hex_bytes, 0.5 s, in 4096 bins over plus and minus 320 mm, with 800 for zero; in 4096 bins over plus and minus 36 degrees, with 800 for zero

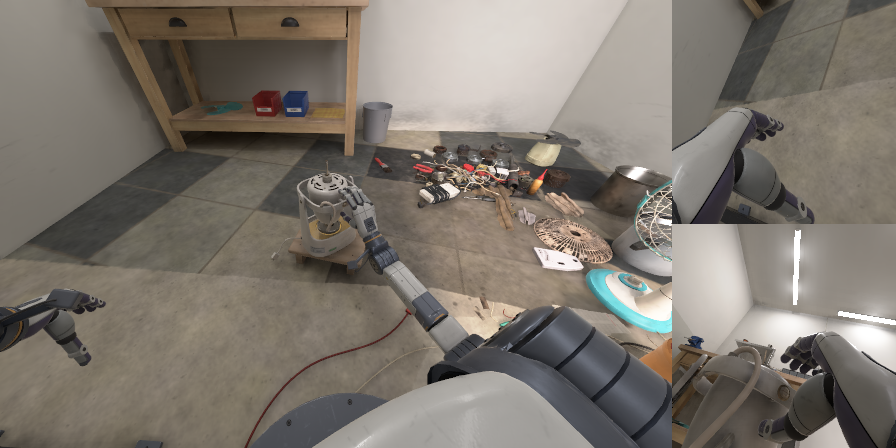R 23 438 587, -55 3 83, -1 -100 2, 74, tips 15 0 124, 21 90 125, 3 88 125, -13 91 122, -27 89 109. L -475 441 185, 0 100 0, 50 0 -87, 96, tips 15 12 123, 21 -106 124, 4 -106 125, -13 -107 122, -28 -104 102. Base. Head -30 42. Camera 772, 0 67 74, 100 0 0

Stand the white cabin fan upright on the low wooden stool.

80080D67E8008008003D980080080080080080080080080080080080080380C7FA800800800800800800000800800800800800800800800800800800800800800800800800800800800
